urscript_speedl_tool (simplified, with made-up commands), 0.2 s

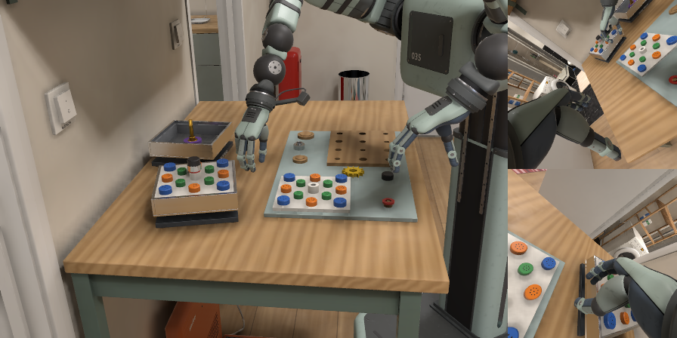R -22 470 1103, 0 100 1, -52 1 -86, 36, tips 13 15 104, 20 63 105, 5 63 105, -8 34 55. L 264 381 858, -1 100 0, 100 1 -4, 81, tips 13 10 103, 18 -89 104, 3 -89 105, -11 -90 102. Base. Camera 563, -2 40 91, 100 5 0

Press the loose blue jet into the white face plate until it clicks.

right: speedl(in_tool([0.184, 0.099, 0.065, 0.00, 0.00, 0.00]), a=5)
right: rq_move(143)
right: set_thumb([0.000, 0.000, 0.000])
right: set_index([0.000, 0.000, 0.000])
right: set_middle([0.000, 0.000, 0.000])
right: set_ring([0.000, 0.000, 0.000])
left: speedl(in_tool([0.000, 0.000, 0.000, 0.00, 0.00, 0.00]), a=5)
left: rq_move(0)
left: set_thumb([0.000, 0.000, 0.000])
left: set_index([0.000, 0.000, 0.000])
left: set_middle([0.000, 0.000, 0.000])
left: set_ring([0.000, 0.000, 0.000])
set_base([0.000, 0.000, 0.00])
